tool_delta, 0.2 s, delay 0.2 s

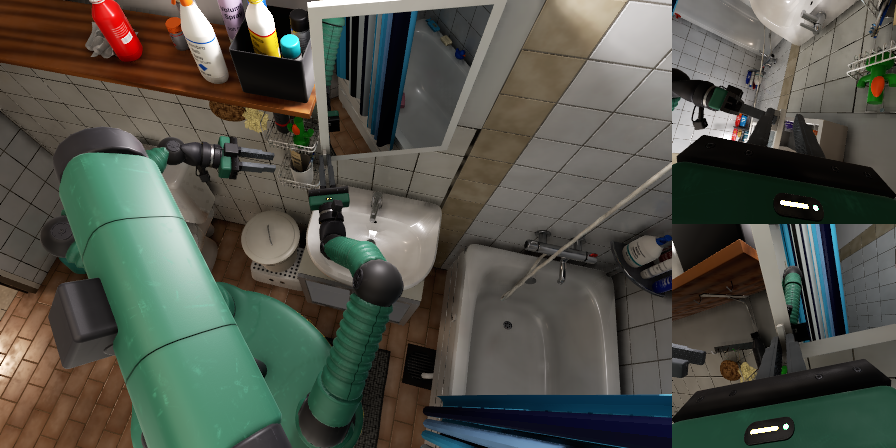R -52 921 636, -10 -14 99, 100 0 10, 10. L -211 917 629, 89 44 15, -17 0 99, 32. Base. Camera 2321, -2 91 42, 100 2 0

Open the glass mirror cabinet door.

R509506445516500502490 L500500500500500500500 B500500500
